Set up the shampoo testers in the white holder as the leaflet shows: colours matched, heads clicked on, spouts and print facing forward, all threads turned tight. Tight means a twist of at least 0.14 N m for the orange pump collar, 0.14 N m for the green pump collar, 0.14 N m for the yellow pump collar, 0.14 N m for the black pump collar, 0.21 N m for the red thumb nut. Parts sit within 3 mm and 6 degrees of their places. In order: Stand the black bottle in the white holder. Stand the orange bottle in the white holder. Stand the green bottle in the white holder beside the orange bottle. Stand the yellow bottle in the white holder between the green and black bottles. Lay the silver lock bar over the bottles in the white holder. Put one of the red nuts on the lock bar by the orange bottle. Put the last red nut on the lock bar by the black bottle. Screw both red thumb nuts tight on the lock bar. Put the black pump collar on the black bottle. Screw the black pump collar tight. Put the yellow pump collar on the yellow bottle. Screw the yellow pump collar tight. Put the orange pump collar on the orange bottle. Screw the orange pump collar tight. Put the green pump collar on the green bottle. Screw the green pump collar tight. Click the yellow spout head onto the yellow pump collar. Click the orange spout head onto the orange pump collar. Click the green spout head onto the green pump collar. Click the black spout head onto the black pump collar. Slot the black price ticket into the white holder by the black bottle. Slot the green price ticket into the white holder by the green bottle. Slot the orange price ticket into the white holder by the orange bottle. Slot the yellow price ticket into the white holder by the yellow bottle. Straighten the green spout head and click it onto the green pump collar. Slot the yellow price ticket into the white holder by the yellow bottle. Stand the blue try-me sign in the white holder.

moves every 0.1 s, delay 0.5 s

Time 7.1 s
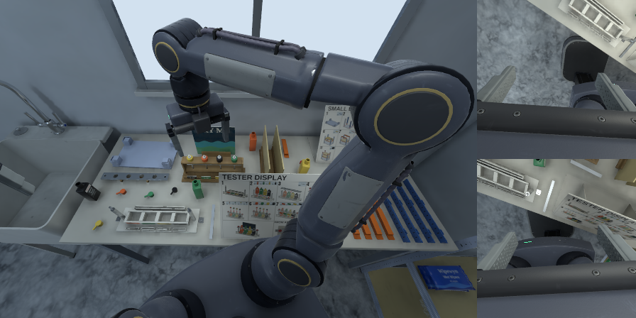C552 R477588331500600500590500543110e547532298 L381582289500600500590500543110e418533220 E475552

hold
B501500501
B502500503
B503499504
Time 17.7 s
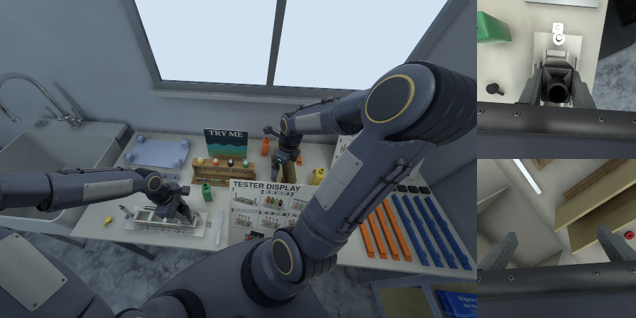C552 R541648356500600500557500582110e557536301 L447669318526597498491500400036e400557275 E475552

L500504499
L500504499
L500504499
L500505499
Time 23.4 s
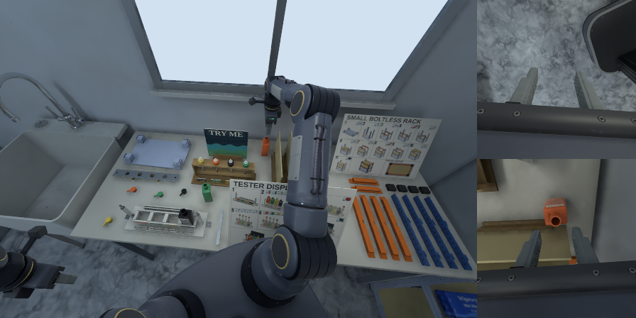C552 R534654417500600500505500600041e545567345 L374656264500600500600500492050e408537227 E475552

R501533499 L500500499
R501526498
R500515498
R500504499
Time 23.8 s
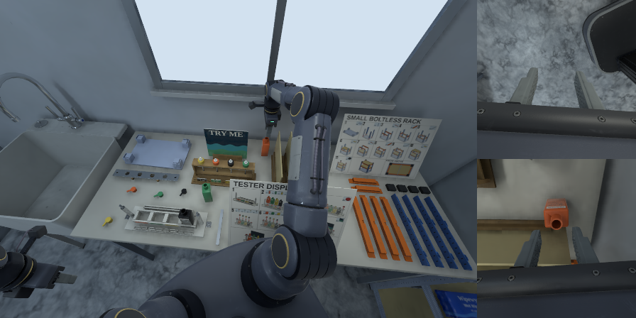C552 R535664417500600500496500600041e545570346 L374656264500600500600500491050e408537227 E475552

hold
R500499499500500500471
R500499499
hold
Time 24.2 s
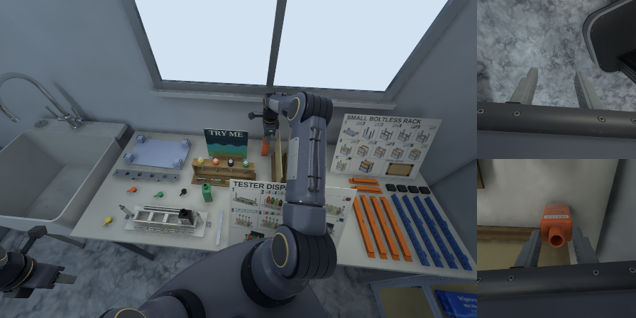C552 R535673417500600500496500600041e545576349 L374656264500600500600500491050e408537227 E475552

hold
hold
hold
hold
hold
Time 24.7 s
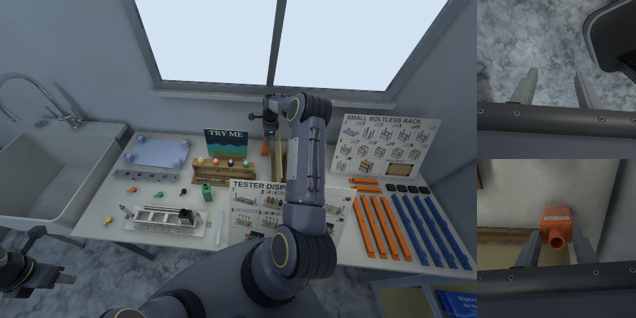C552 R535673417500600500496500600032e545576349 L374656264500600500600500491050e408537227 E475552

R500490498501500500490
R499479495501498500500
R494466485500494500500
R489458474500491500500
R487455468500489500500
R487455467499488500500
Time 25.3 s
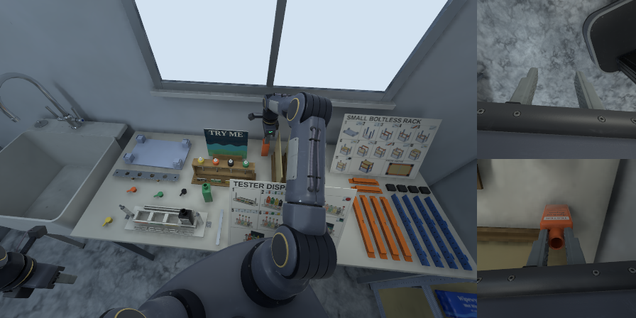C552 R535672416500600500496500600020e545575349 L374656264500600500600500491050e408537227 E475552

R487455468499488500500
R485457468500488500500
R480461466500488500500
R474466465499487500500
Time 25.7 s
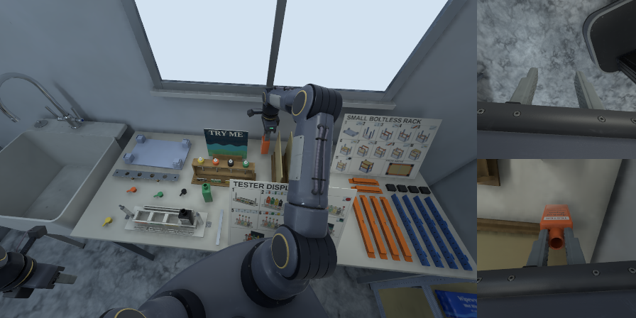C552 R532659409500600501487499599020e547561340 L374656264500600500600500491050e408537227 E475552

R467476466499487500500
R461485467500487500500
R456494467500488501500
R454500469500488501500
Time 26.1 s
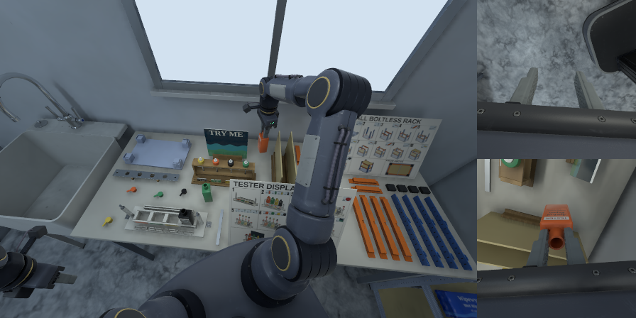C552 R524639394500600501467499595020e549548326 L374656264500600500600500491050e408537227 E475552

R453503470499488500500
R453504470500489500500
R454505471500489500500
R453504471500489500500
